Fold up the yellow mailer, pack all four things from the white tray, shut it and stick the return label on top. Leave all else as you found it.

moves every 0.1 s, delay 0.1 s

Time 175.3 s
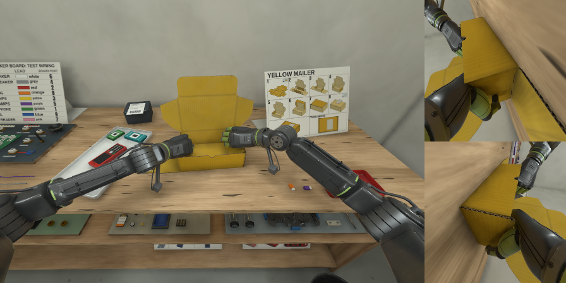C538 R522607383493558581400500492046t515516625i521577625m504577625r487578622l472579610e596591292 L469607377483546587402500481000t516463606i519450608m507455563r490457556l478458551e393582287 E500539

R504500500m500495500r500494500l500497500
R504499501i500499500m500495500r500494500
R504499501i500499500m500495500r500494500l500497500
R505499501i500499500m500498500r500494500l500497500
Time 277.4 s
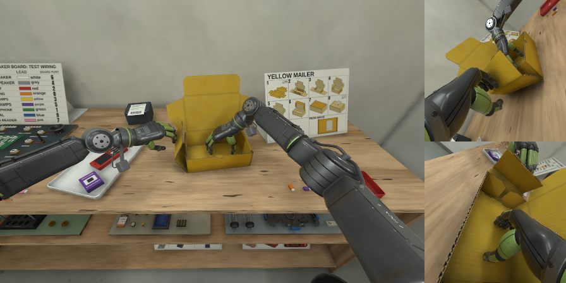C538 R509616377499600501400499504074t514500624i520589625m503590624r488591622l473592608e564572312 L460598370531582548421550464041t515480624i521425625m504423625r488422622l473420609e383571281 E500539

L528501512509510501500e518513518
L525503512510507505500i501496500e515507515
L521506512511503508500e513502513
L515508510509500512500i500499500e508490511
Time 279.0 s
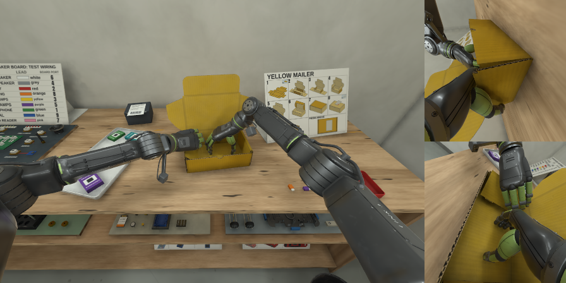C538 R508616377499600501400499504075t515500624i521589625m504590624r488591622l473592608e564572312 L475607381487558581401501483046t515484624i521423625m504422625r488422622l473420609e397570296 E500539

L501502502500500501500
hold
L500501502t500501500m500504500r500505500l500505500
L499501503i500501500
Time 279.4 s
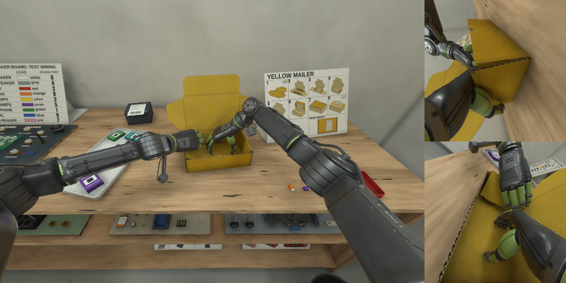C538 R508616377499600501400499504075t515500624i520589625m504590624r488591622l473592608e564572312 L475607381487557581401501484046t515484624i521423625m504422625r488422622l473420609e397570296 E500539

L498501503499500501500m500504500r500505500l500505500
L496501503i501500500m500504500r500505500l500505500
L495501502m500504500r500505500l500505500
L495501501i500501500m500504500r500505500l500505500
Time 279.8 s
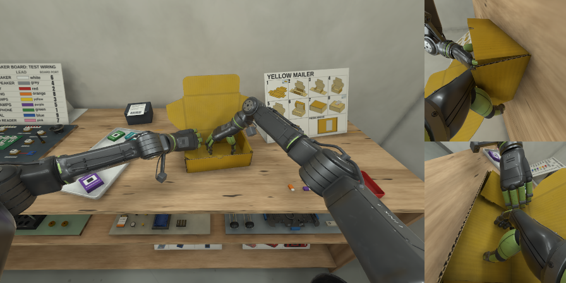C538 R508616377499600501400499504075t515500624i521589625m504590624r488591622l473592608e564572312 L473607381486558581401500484045t515485624i521421626m504428625r488429622l472427609e397569296 E500539

L496501501i499501500m500504500r500506500l500505500
L496501501499500502500t500498500i499501500m500499500r500499500l500498500
L496501501499500504500t501483498i500509499m500504499l500497500
L498500502499500504500t502469492i500517497m500509497
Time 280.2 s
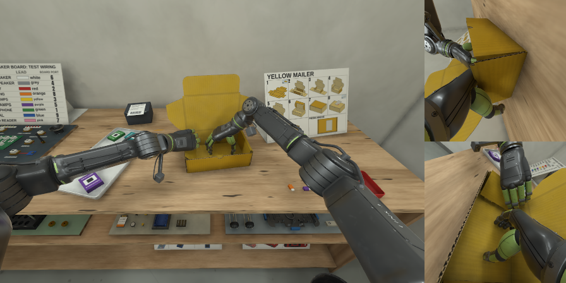C538 R508616377499600501400499504075t515500624i521590625m504590624r488591622l473592608e564572312 L472608381485558580401498484045t515484624i521419626m504428626r488433622l472430609e396569295 E500539

L499500502499500504500t504462487i499523495m501513496
L499501501499499504500t503474489m501510496
L499501501500500503500t503477491i499522495m501514496r500505500l500505500
L500500501500500502500i500522495m500515496r500506500l500506500
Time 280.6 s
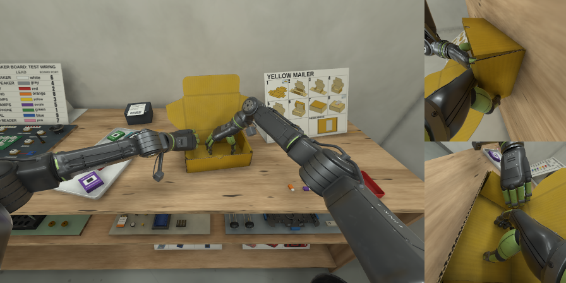C538 R508616376499600501400499504075t515500624i521590625m504590624r488591622l473592608e564572312 L471608381482557580402492484016t516461620i520427624m504433624r488431622l472429609e396567296 E500539

Lt503478490m500516496r500506500l500506500
Lt503476488i500522494m500517494r500505500l500505500
Lt504475488i500522494r500504500l500505500
Lt504474487m501516494r500504500
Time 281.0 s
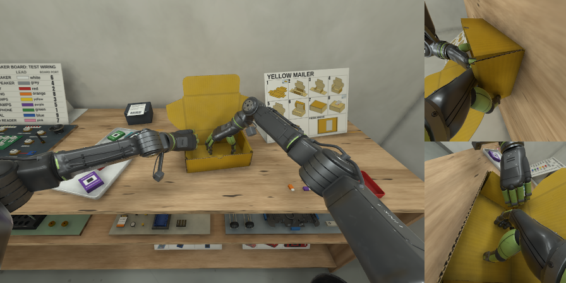C538 R508616377499600501400499504075t515500624i521590625m504590624r488591622l473592608e564572312 L471607381482557580402491484013t516461621i521431625m503436625r488438622l472437609e397566296 E500539

hold
hold
hold
L500505501500500501500t503476489i499519494r500501500l500501500
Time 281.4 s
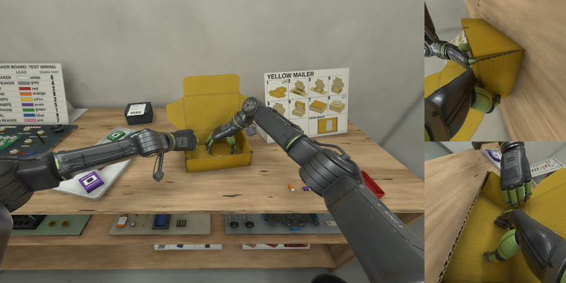C538 R508616377499600501400499504075t515500624i521590625m504590624r488591622l473592608e564572312 L471607381482557580402491484012t516461621i522431625m504436626r488441622l472439609e397566296 E500539

L500510500499500502500t502483493i499515496m501513496
L500514499498499503500t502488496i499512497m501511496
L500517498496499504500t503491497i499509498m500510497
L500521499495500504500t504493498i500506499m500508497
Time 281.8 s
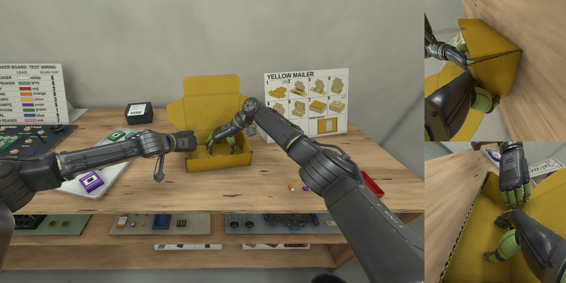C538 R508616377499600501400499504075t514500624i520590625m503590624r488591622l473592608e564572312 L471609381480557580402489483010t514462621i521435625m504439625r487441622l472439609e397567297 E500539

L499523499496500503500t502494498m500506498
L498523500497500503500t502492498i500504499m501506499r500501500l500501500
L498523501499500502500t502493498r500503500l500503500
L497521502
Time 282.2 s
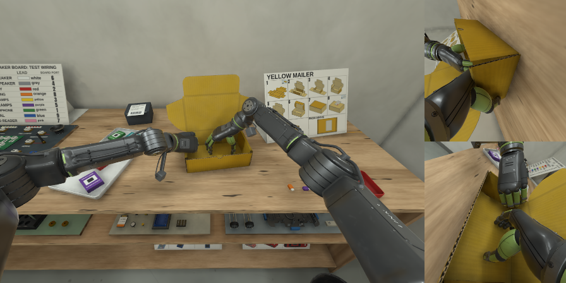C538 R508616377499600501400499504075t514501624i520590625m503590625r488591622l473592608e563572313 L472611380478563575403485483006t514464622i521441624m504444625r488442622l472440609e399565299 E500539

Lt502492498
Ll501501500
Lr500501500
Lt502492498
Ll500501500
R500500503499500500500t501506501i501496501m501497501r500492500l500493501
